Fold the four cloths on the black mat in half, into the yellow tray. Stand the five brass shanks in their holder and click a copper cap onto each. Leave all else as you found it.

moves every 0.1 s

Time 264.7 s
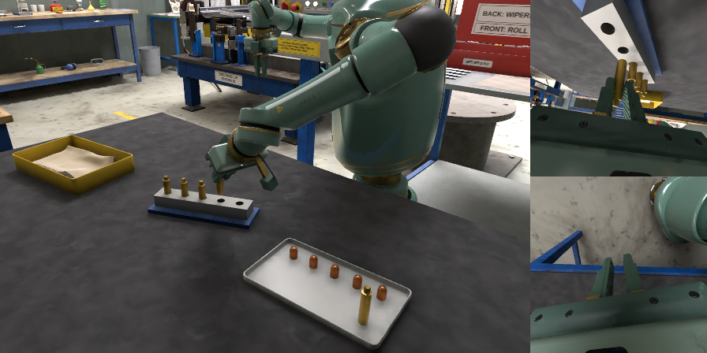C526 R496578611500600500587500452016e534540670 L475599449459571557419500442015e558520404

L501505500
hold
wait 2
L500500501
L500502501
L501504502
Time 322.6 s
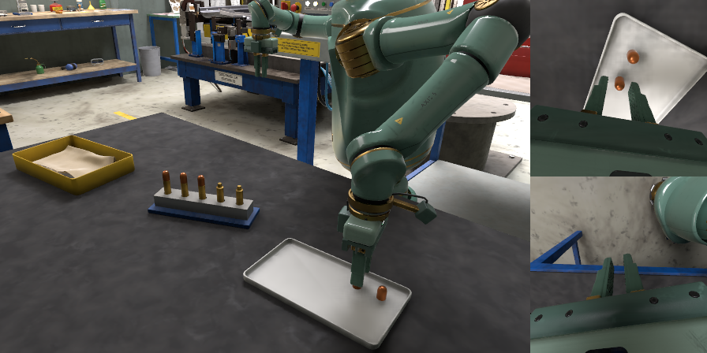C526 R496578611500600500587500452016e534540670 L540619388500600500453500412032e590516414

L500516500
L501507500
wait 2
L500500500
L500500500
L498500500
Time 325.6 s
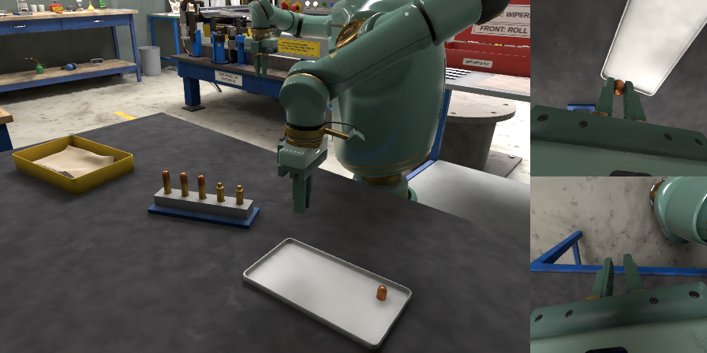C526 R496578611500600500587500452016e534540670 L515596411500600500453500412015e578504413

L473499526
L473499526
L473499525
L473500525
L473500526e472516491
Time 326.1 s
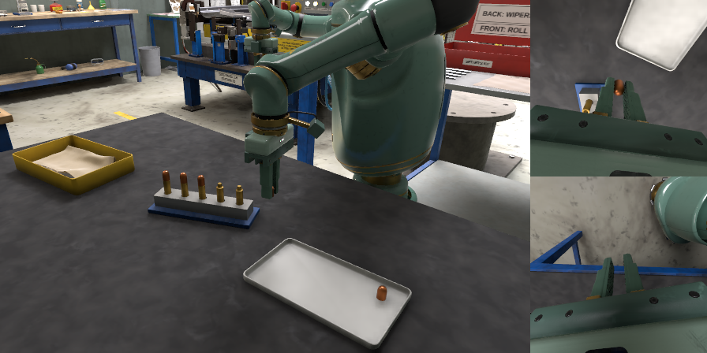C526 R496578611500600500587500452016e534540670 L500596424501600500453500412015e564508408

L473500526e473521491
L473500526e471523492
L474500526e471526493
L474500526
L473500526
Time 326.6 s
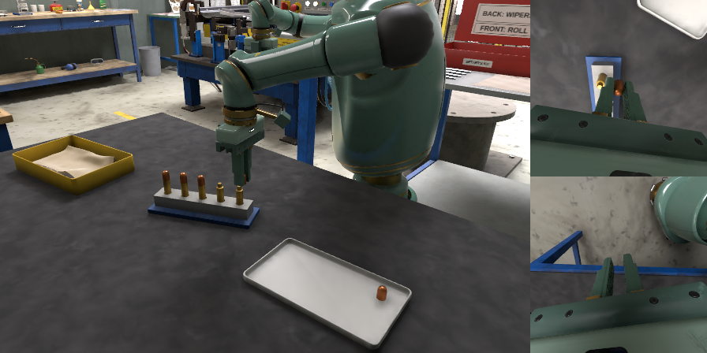C526 R496578611500600500587500452016e534540670 L486596438500600500453500412015e548521404

L473500526
L474500524
L481505519
L488509513
L494509506
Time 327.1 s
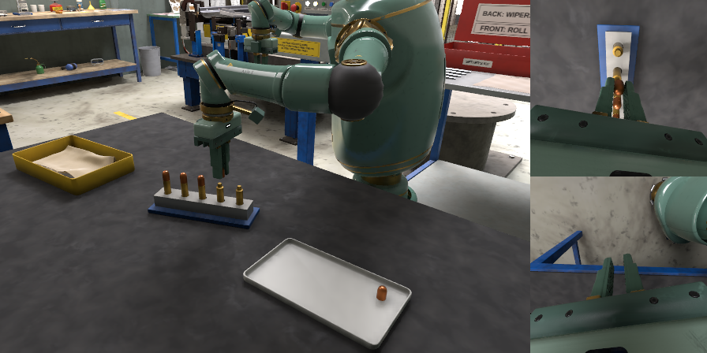C526 R496578611500600500587500452016e534540670 L475598449500600500453500412015e534540406

L498507502
L501504500
hold
hold
hold
L500501500
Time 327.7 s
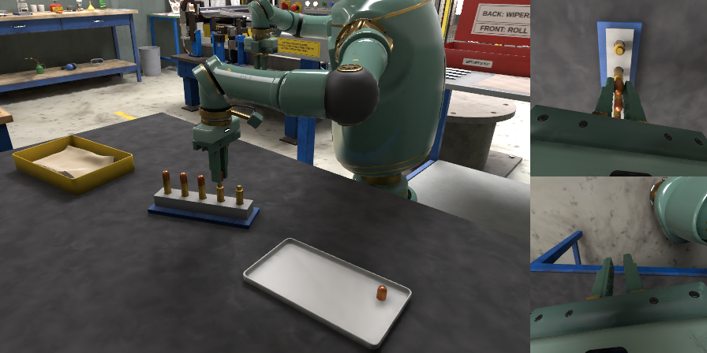C526 R496578611500600500587500452016e534540670 L475600449500600500453500412015e533542406

hold
L500502501
L500503501
hold
hold
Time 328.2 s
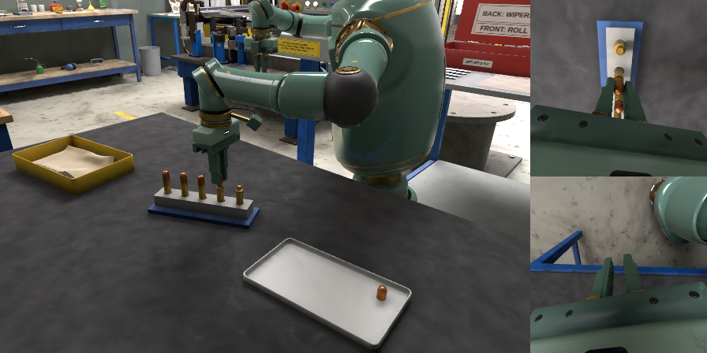C526 R496578611500600500587500452016e534540670 L474601450500600500453500412015e533542406

hold
hold
L501501500
L501502500
L501502500
L500502500
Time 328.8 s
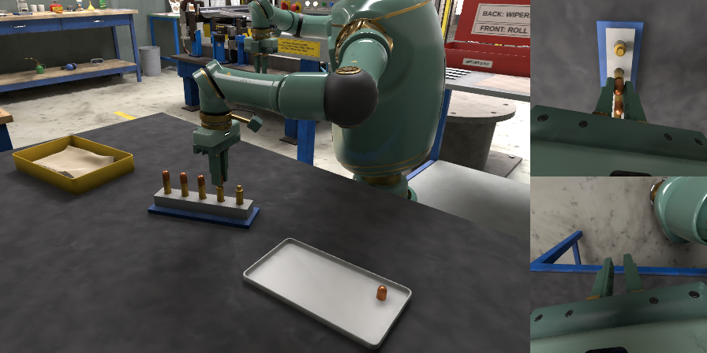C526 R496578611500600500587500452016e534540670 L475602450500600500453500412015e533542406

L500502500
L500502500
L501502500
hold
L501501500
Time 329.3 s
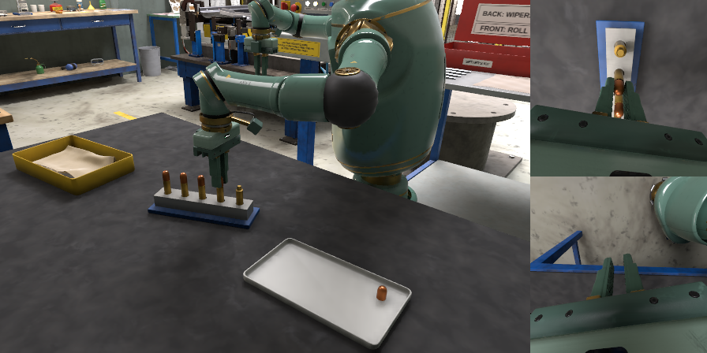C526 R496578611500600500587500452016e534540670 L475603450500600500453500412015e533543406

L500502500
L500502500
L500502499
L500500500
hold
hold
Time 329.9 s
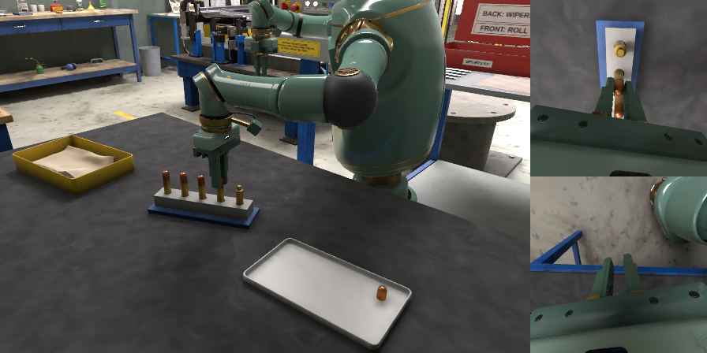C526 R496578611500600500587500452016e534540670 L474604450500600500453500412015e533543406

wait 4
L501503499
L501505499
L500506500
L500507500
hold
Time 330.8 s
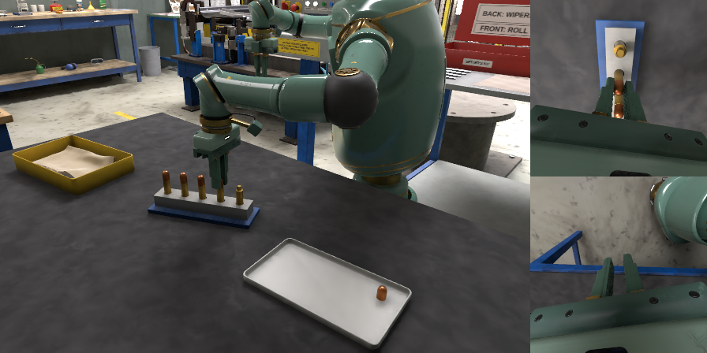C526 R496578611500600500587500452016e534540670 L474604450500600500453500412015e533543406

L501507500
hold
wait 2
L500508499
hold
L501507500
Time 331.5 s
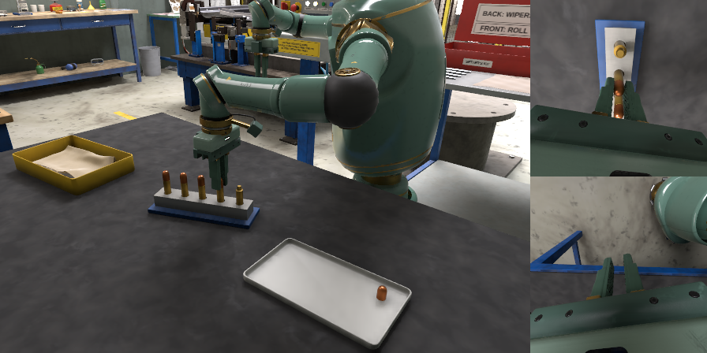C526 R496578611500600500587500452016e534540670 L474605450500600500453500412016e533543406

L501506500
L501507500
hold
hold
L500501499
hold
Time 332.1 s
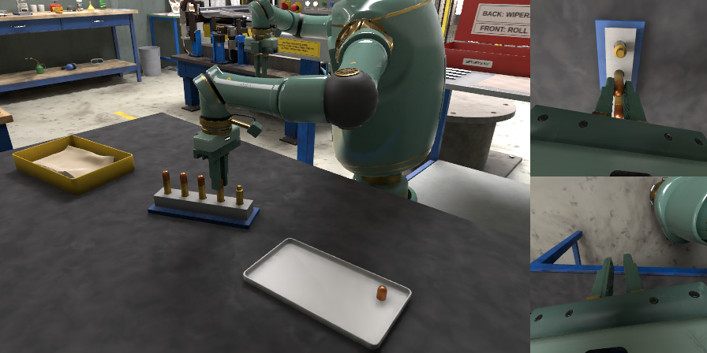C526 R496578611500600500587500452016e534540670 L474605450500600500453500412015e533543406

L501499500
L501497500
hold
hold
hold
L500499500500500500517
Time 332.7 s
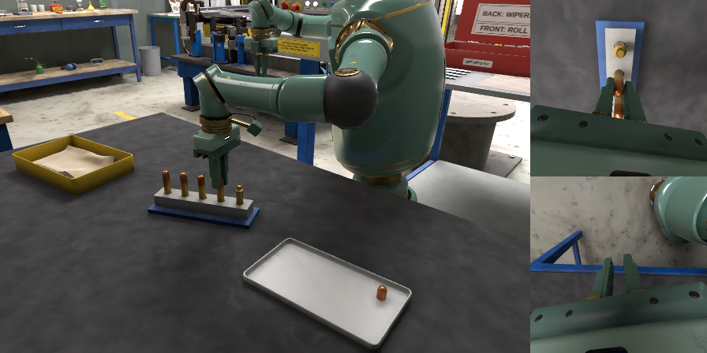C526 R496578611500600500587500452016e534540670 L474604450500600500453500412015e533543406

hold
hold
hold
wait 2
L501495500
L501488500
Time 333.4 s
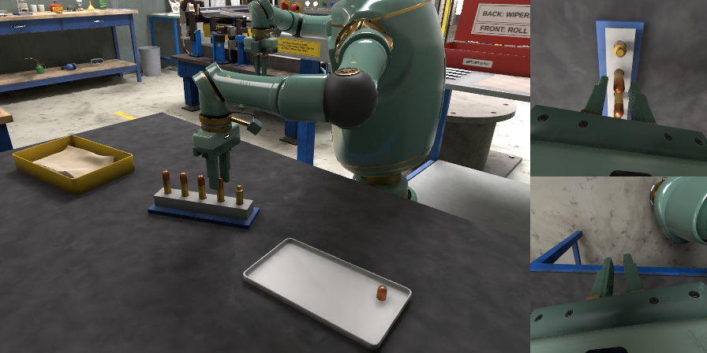C526 R496578611500600500587500452016e534540670 L474603449500600500453500412032e533543406

L503478498
L507471494
L518477483
L530488473
L536495467
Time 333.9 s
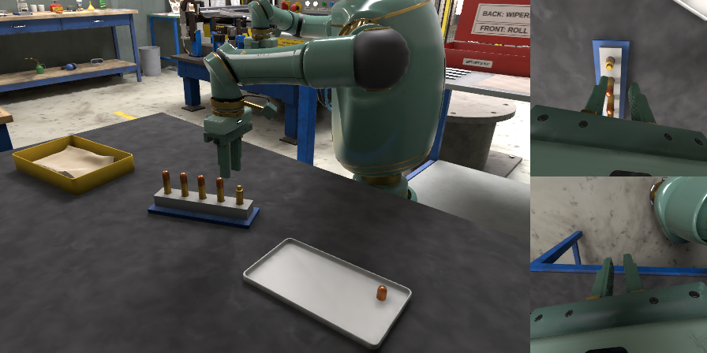C526 R496578611500600500587500452016e534540670 L483593441500600500453500412032e542527404

L537497466
L537499465
L537500465e543472510
L537500465
L537499466
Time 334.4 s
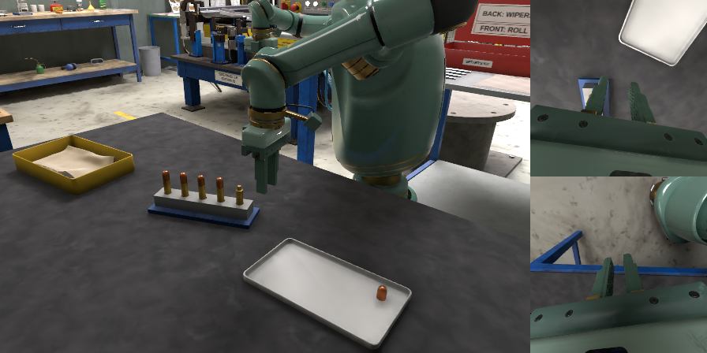C526 R496578611500600500587500452016e534540670 L502593423500600500453500412032e565507409

L537499466
L537499466
L537500466e534496513
L537500466e533500512
L537500466
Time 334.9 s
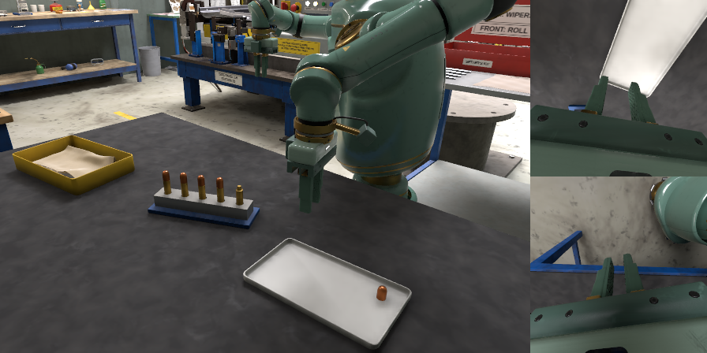C526 R496578611500600500587500452016e534540670 L521593405500600500453500412032e584503416

L538499465
L538499466
L537500466
L537500466e520509508
L536502467e518512506
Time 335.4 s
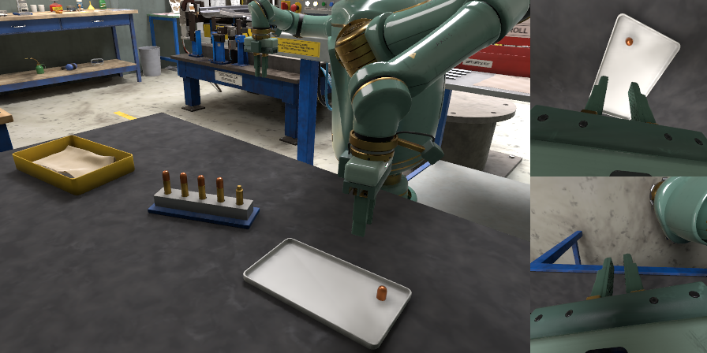C526 R496578611500600500587500452016e534540670 L540593387500600500453500412032e596505422

L529515474e511516500
L520530482e504520494
L509542491e498524490
L503547497
L499545500
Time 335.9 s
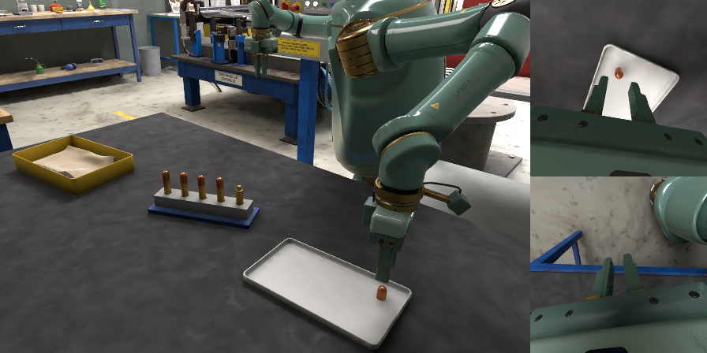C526 R496578611500600500587500452016e534540670 L548611381500600500453500412032e598516419

L499538500
L500527501
L500516501
L500507501500499500500
hold
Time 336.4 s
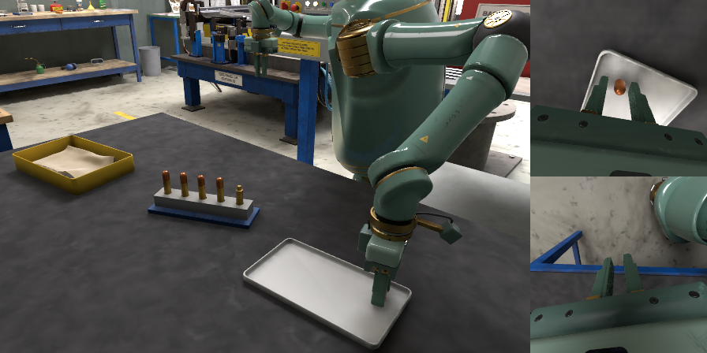C526 R496578611500600500587500452016e534540670 L547622381500600500454500411032e595523415

hold
hold
L500498499
L500498499500500500468
L500498499
hold
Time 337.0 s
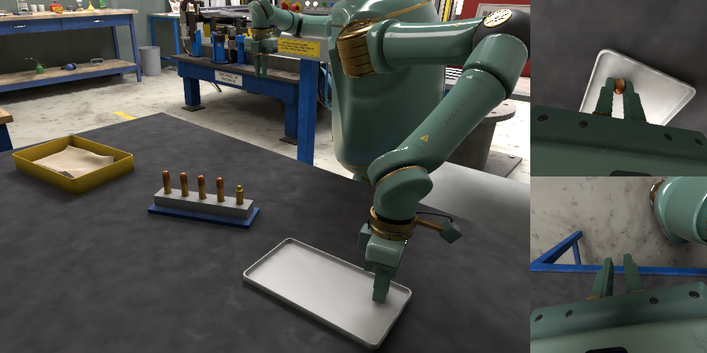C526 R496578611500600500587500452016e534540670 L547621380500600500454500411015e595522415

hold
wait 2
L500497500
L500493500
L501486500e506495504
L499479501e507492506
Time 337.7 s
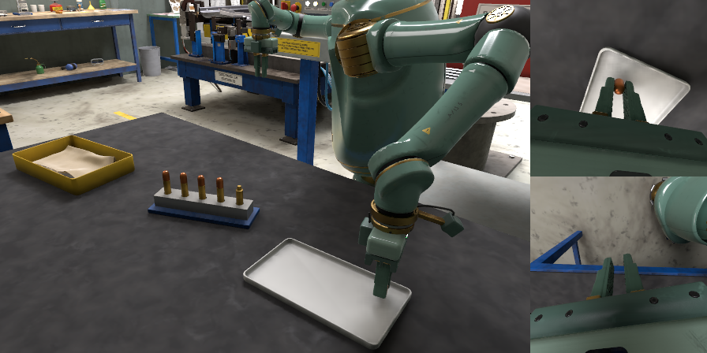C526 R496578611500600500587500452016e534540670 L547617380500600500454500411015e596521416

L495473506500501500500
L490471511500501500500
L484474517
L480479521
L478482524
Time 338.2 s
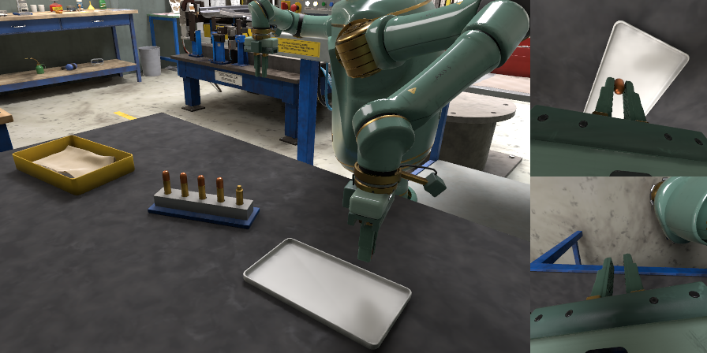C526 R496578611500600500587500452016e534540670 L540604388500600500453500412015e596512418

L477483524e494489500
L477483524
L476485525
L476488526
L475491526
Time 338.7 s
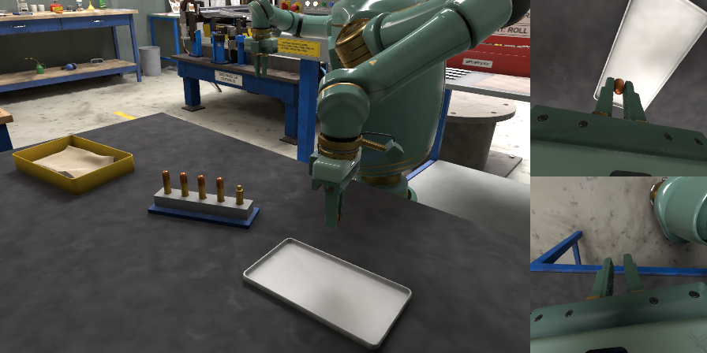C526 R496578611500600500587500452016e534540670 L528597402500600500453500412015e590506418

L475494526e485498493
L475497527
L474499527
L474500527
L474500527
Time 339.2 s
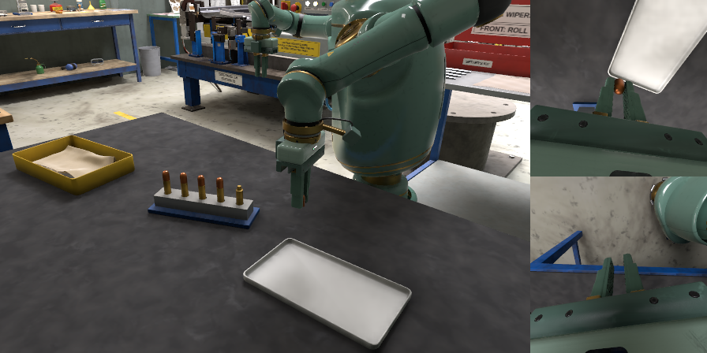C526 R496578611500600500587500452016e534540670 L514596416501600500453500412015e579505413

L475499527e477507490
L475499528e476510489
L474500527
L474500527
L475500527
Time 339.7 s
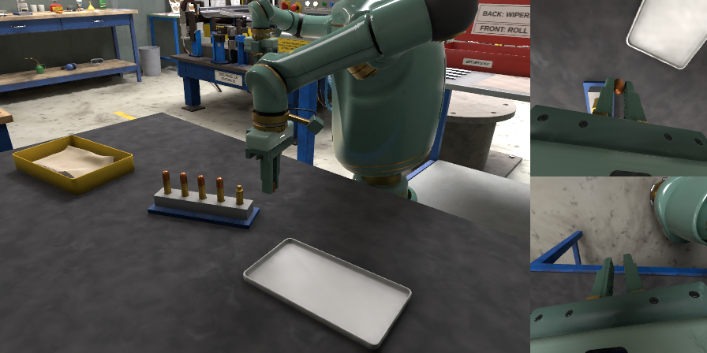C526 R496578611500600500587500452016e534540670 L501596430501600500453500412015e565510408

L475500527
L474500527
L474500527
L476500526
L482505521
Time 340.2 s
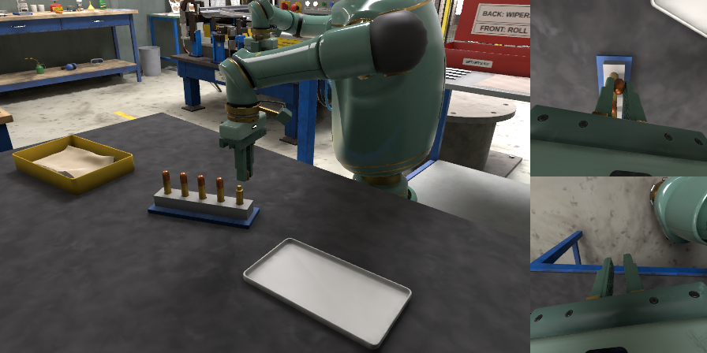C526 R496578611500600500587500452016e534540670 L488596444500600500453500412015e548522404

L488509514
L494510506
L498507501
L501504500
hold
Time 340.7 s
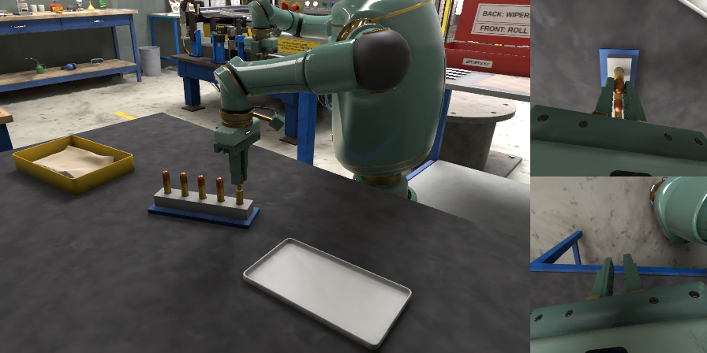C526 R496578611500600500587500452016e534540670 L486600446500600500453500412015e543528404

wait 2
L500500500
L499501500
L499502500
L499503500
hold
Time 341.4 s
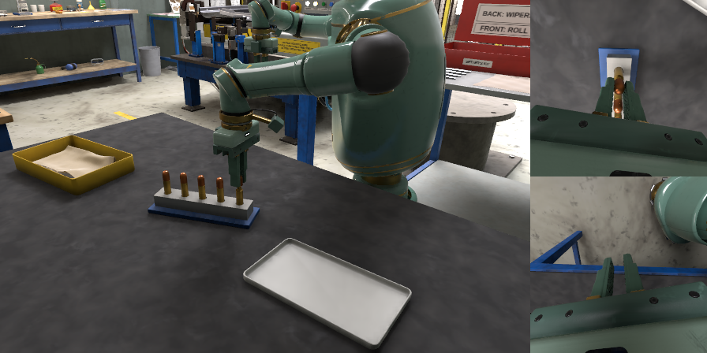C526 R496578611500600500587500452016e534540670 L485601446500600500453500412015e542529404

hold
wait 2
L501501500
hold
L500502500
L500502500
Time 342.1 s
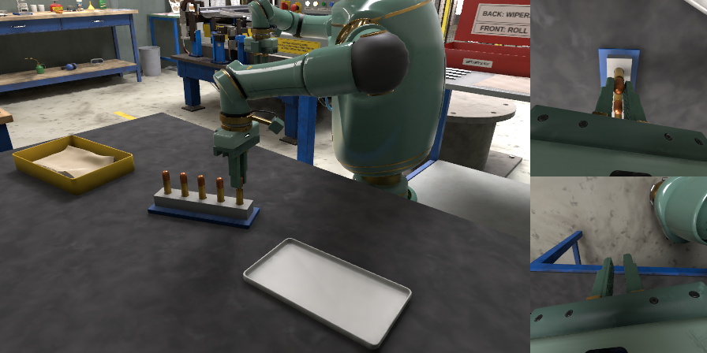C526 R496578611500600500587500452016e534540670 L485602446500600500453500412015e542529404

L500502500
L501501500
L501502500
hold
L500502500
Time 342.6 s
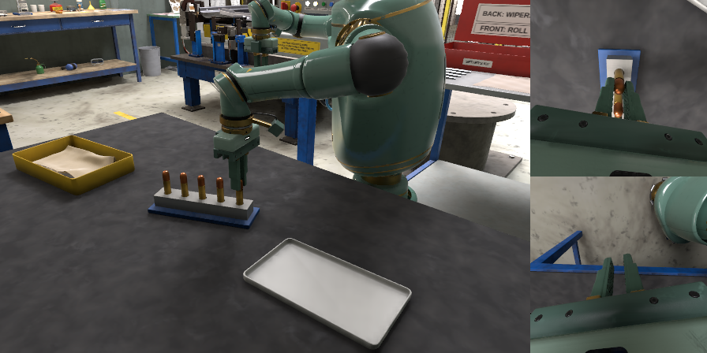C526 R496578611500600500587500452016e534540670 L485603446500600500453500412015e542529404

L500502500
L500502500
L501502500
L501503500
L500500500
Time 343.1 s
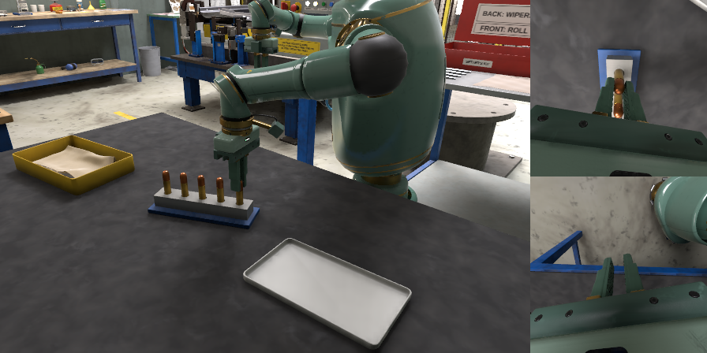C526 R496578611500600500587500452016e534540670 L485604446500600500453500412015e542530404

hold
L500500500
hold
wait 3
L501502500
L501504500
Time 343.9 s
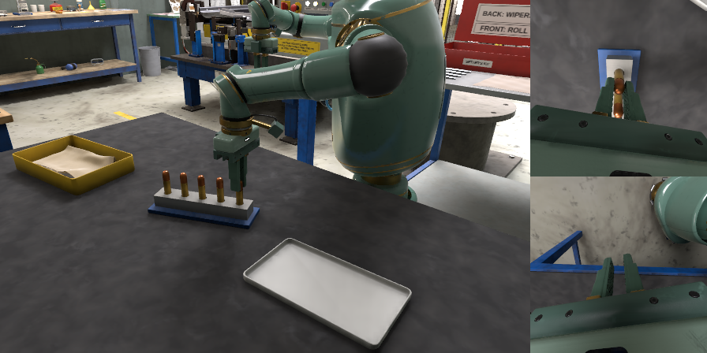C526 R496578611500600500587500452016e534540670 L485604446500600500453500412015e542530404

L501506500
L500507500
hold
hold
L501507499
hold
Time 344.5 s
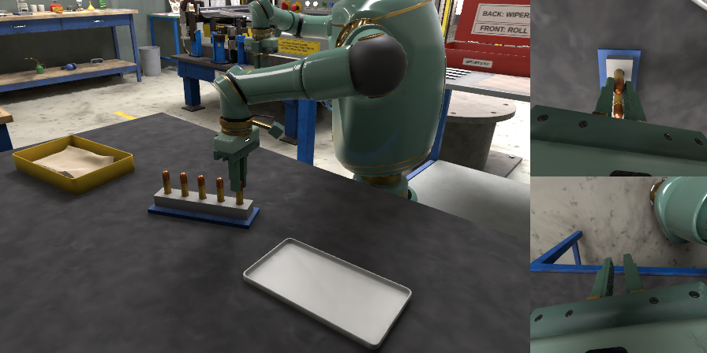C526 R496578611500600500587500452016e534540670 L485604446500600500453500412015e542530404

hold
hold
L500507500
hold
hold
L501507499
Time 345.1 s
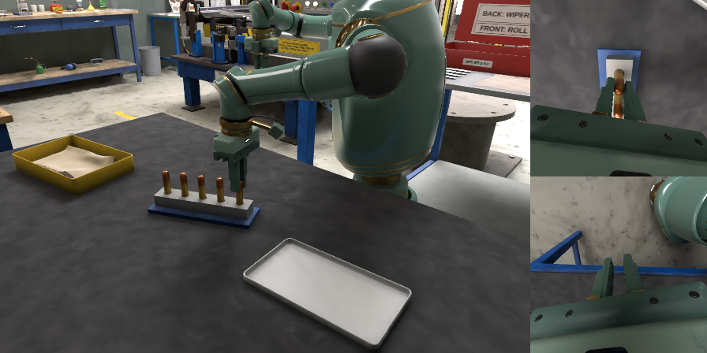C526 R496578611500600500587500452016e534540670 L485604446500600500453500412015e541530404

hold
hold
L500501500
hold
L501500500
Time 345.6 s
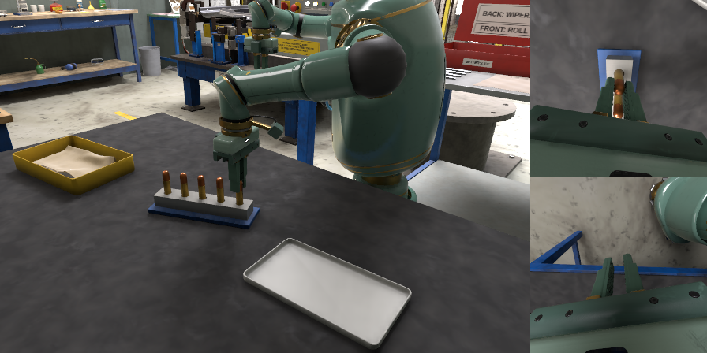C526 R496578611500600500587500452016e534540670 L485604446500600500453500412015e541530404

L501498500
L501497500
hold
hold
hold
L500500500500500500524
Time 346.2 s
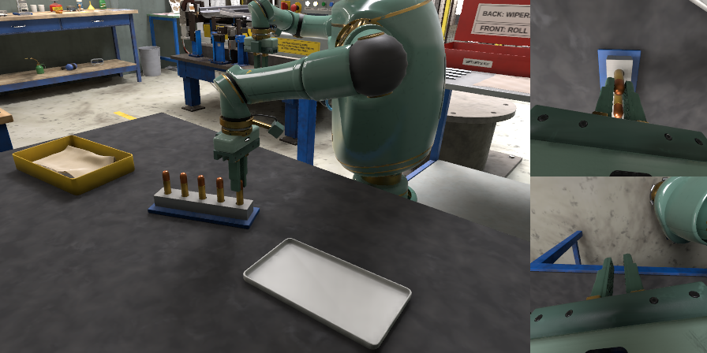C526 R496578611500600500587500452016e534540670 L485604446500600500453500412015e542530404

hold
hold
hold
L501498500
L501495500
L500490500
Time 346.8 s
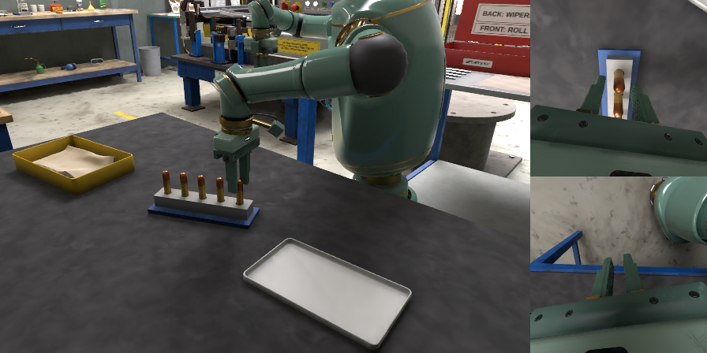C526 R496578611500600500587500452016e534540670 L485603446500600500453500412039e542529404

L500484500
L500476500500500501506
L501469500
L504466500500500500520
L508467500
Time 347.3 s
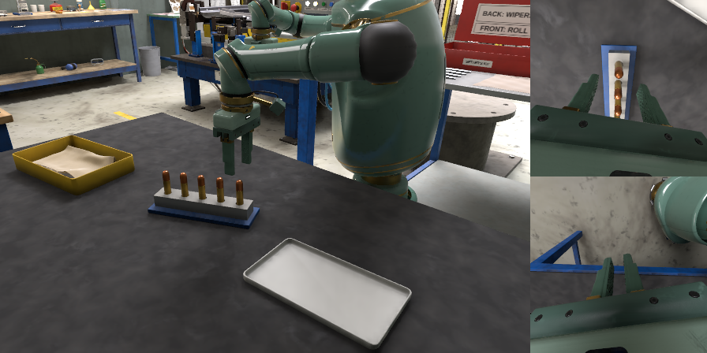C526 R496578611500600500587500452016e534540670 L486590446499600500453500412066e545524404

L515470500500500500510
L523475500e524477503
L528479500500500500507e529476505
L531482499e533476507
L529484499500500499504e532479508
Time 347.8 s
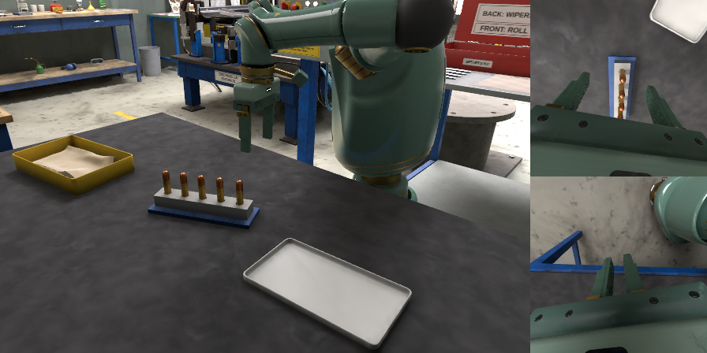C526 R496578611500600500587500452016e534540670 L497577446499600500453499412083e558512406

L525487499
L518491500
L511494500
L506497500
L503499499
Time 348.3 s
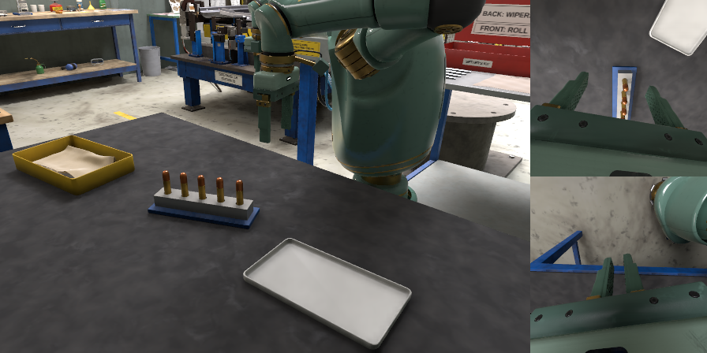C526 R496578611500600500587500452016e534540670 L505573446499600500453499412087e568507409

hold
hold
hold
hold
hold
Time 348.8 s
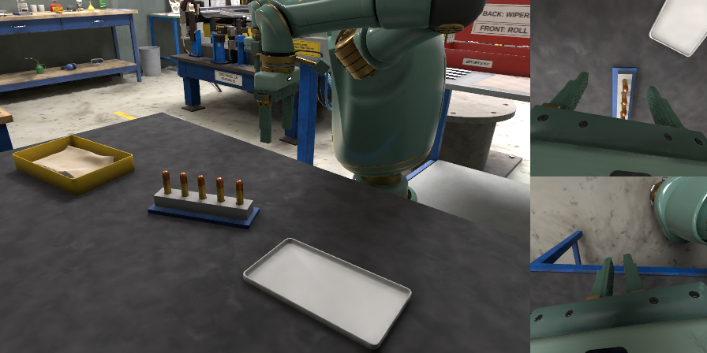C526 R496578611500600500587500452016e534540670 L506573446500600500453500412087e568507409

hold
hold
hold
hold
hold
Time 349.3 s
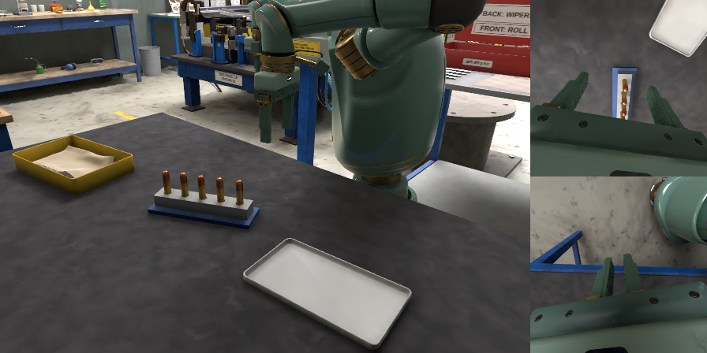C526 R496578611500600500587500452016e534540670 L506573446500600500453499412087e568507409

done
